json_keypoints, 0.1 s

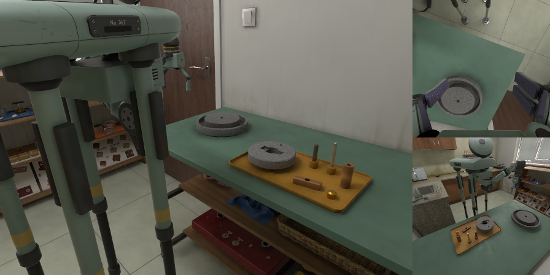R 529 87 223, 0 0 -100, 0 100 0, 120. Base. Camera -387 -573 474, 80 45 -39, 48 -88 -4
{"arm": {"points": [529.4, 86.7, 343.4, 529.5, 16.7, 223.4, 529.5, 156.7, 223.4]}, "base": [0.0, 0.0, 0.000]}

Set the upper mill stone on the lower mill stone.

{"arm": {"points": [524.2, 64.2, 344.4, 529.6, -3.5, 224.4, 518.9, 132.0, 224.3]}, "base": [0.3, -0.1, 0.000]}
